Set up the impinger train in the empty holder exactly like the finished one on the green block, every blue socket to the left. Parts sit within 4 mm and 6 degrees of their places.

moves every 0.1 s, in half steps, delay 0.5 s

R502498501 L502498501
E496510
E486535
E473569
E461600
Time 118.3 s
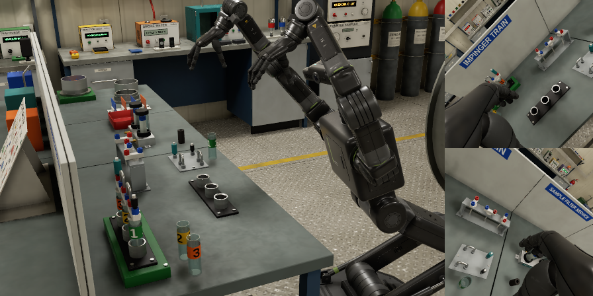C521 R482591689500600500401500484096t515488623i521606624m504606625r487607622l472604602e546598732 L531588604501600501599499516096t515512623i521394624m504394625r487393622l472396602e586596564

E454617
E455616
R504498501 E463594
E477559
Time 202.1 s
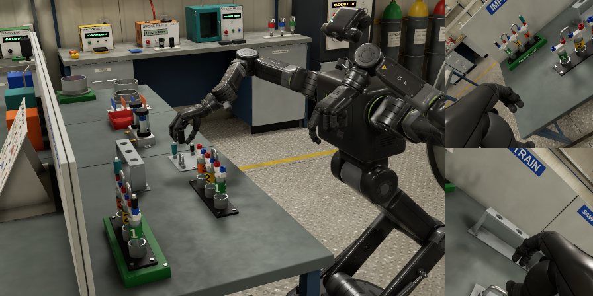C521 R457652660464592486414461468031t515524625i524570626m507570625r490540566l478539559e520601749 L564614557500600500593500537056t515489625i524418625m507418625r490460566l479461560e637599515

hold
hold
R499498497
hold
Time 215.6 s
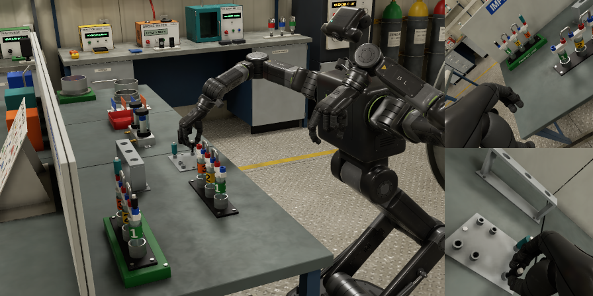C521 R464663688500600500407500463009t515531624i524555626m507556626r490541562l479540556e531606762 L564614557500600500593500537056t515489625i524418625m507418625r490460566l479461560e637599515

R522410418e465440447
R524422406e462440438
R525436398e462440429
R528446391e463438419
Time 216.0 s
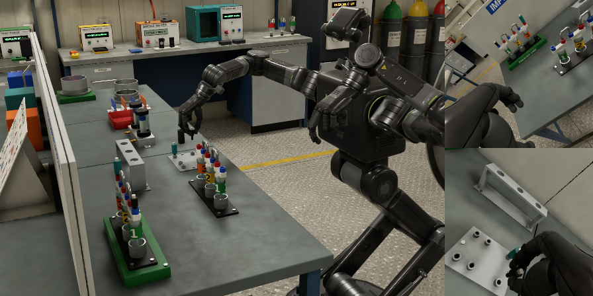C521 R464649685500600500407500463009t515531624i523555626m507556626r490541560l478540555e530603761 L564614557500600500593500537056t515489625i524418625m507418625r490460566l479461560e637599515

R530456387e466444413
R531464385e470448408
R531472383e472454403
R532476381e476458398
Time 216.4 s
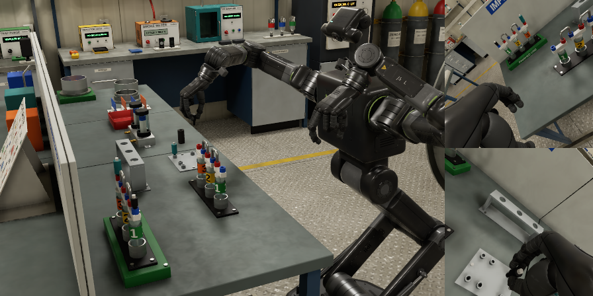C521 R468631671500600500407500463009t515531624i523555626m507556626r490541560l478540555e524592751 L564613557500600500593500537056t515489625i524418625m507418625r490460566l479461560e636599515

R532482381498500499500e480464393
R531488383e487470392
R532492381e493474387
R532494381e498480385
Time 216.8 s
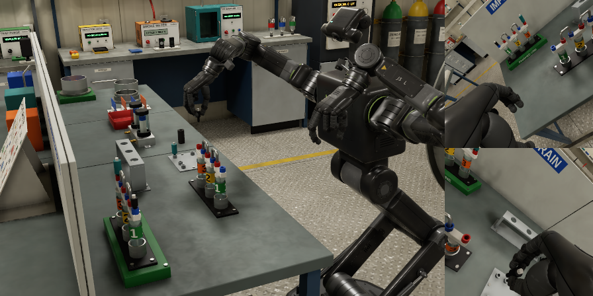C521 R474622647500600501407500463009t515531624i523555626m507556626r490541560l478540555e516579730 L564614557500600500593500537056t515489625i524418625m507418625r490460566l479461560e636600515

R532496381e503486385
R531500383e507494384
R533504384e512500382
R532510386e518508384
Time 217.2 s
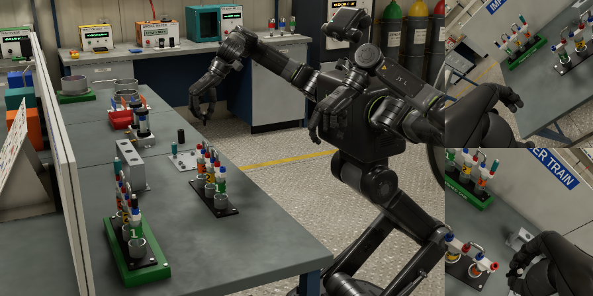C521 R480619623500600500407500463009t515531624i523555626m507556626r490541560l478540555e513572709 L564614557500600500593500537056t515489625i524418625m507418625r490460566l479461560e636600515

R531518390t500506498l501501499e523514389
R527528401t500507498e524522397
R520534428m499496498r500501499
R512536459t500507498r500501498l500500499e503528454
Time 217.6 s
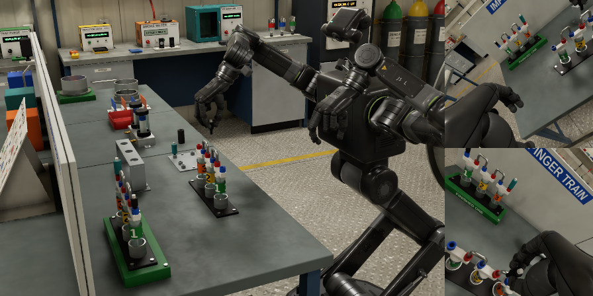C521 R486618603500600500407501463009t515531624i523555626m507556626r490541560l478540555e514570692 L564614557500600500593500537056t515489625i524418625m507418625r490460566l479461560e636599515

R503522486e497520481
R501508498l500500499e497512492
hold
hold
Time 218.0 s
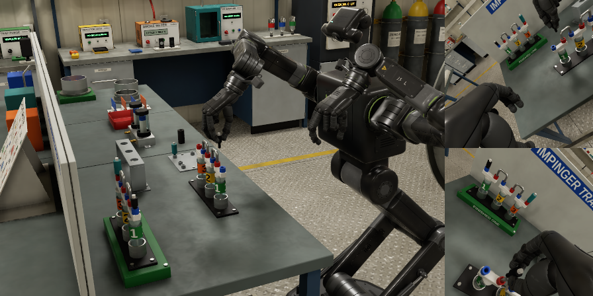C521 R492622581501600500407501463009t515532624i523555626m507556626r490541559l478541554e518573670 L564614557500600500593500537056t515489625i524418625m507418625r490460566l479461560e636599515

Rt500506499i500497499m500497499
hold
R502498505
R502498507t500505499i499498499m500497499r500500501
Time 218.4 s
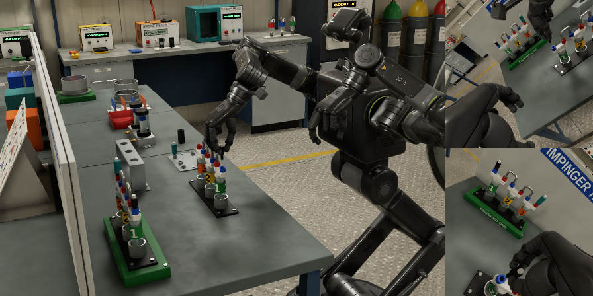C521 R493627575500600500407500463009t515532624i523555626m506556626r490542558l478541553e518577665 L564614557500600500593500537056t515489625i524418625m507418625r490460566l479461560e636599515

R502496507l501500501
hold
Rr500499501
hold
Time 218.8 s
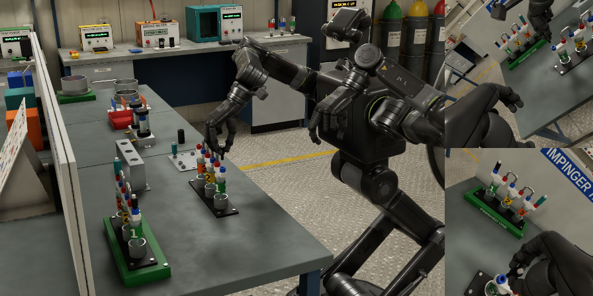C521 R493627575500600500407500463009t515532624i524555626m506556626r490542558l478541553e518577665 L564614557500600500593500537056t515489625i524418625m507418625r490460566l479461560e636599515

hold
R499506502504500501500
R500516500507500503500e500516485
R502524501508500501500e494526483
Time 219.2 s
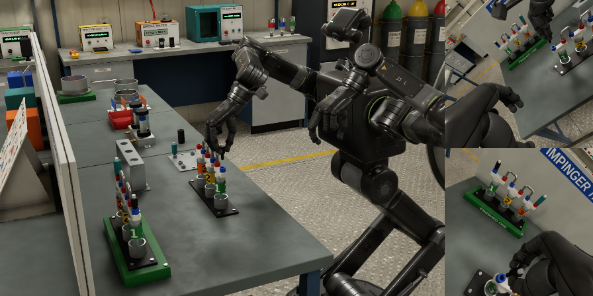C521 R493627576500600500407500463009t515532624i524555625m506556626r490542559l479541553e518577665 L564614557500600500593500537056t515489625i524418625m507418625r490460566l479461560e636599515

R502528501e489530489
R499524502e489526496
R500522504e490522498
R500516504e490522498
R501516503e491524496
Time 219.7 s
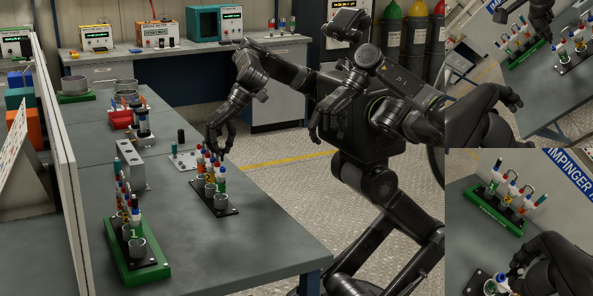C521 R493629575499600503407500463009t515532624i524555625m506556626r490541559l479541554e518578664 L564614557500600500593500537056t515489625i524418625m507418625r490460566l479461560e636599515

R501512503e491524496
R501512503e493520495
Re496512500
hold
